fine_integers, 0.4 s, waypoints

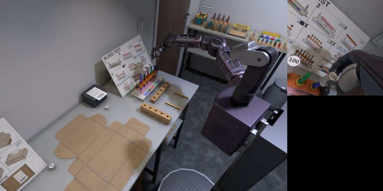R 679 -181 202, 2 1 -100, 100 2 2, 15, tips 13 25 104, 20 53 105, 5 53 105, -9 35 47, -18 35 43. Base. Camera -57 574 843, 54 -49 -69, -65 -76 3
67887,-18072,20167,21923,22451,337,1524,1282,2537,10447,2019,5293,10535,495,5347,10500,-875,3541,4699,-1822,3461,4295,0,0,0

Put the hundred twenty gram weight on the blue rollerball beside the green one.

67865,-17997,19849,21919,22450,337,1749,1272,2309,10458,2019,5510,10539,495,5570,10516,-875,3549,4698,-1785,3461,4286,-1,-2,-1
